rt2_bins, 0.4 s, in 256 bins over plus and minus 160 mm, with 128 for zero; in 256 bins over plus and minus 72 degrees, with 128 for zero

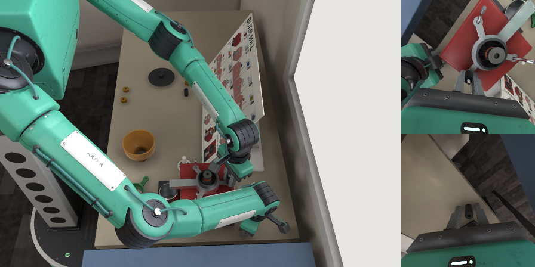R 625 -315 754, -9 4 -100, -48 -88 1, 34. L 567 -218 886, -9 -6 -99, -51 86 0, 16. Base. Camera 457 -802 1887, 2 61 -79, 100 -3 0

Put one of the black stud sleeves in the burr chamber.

0 128 128 128 128 128 128 237 128 128 128 128 128 128 190 128 128 128
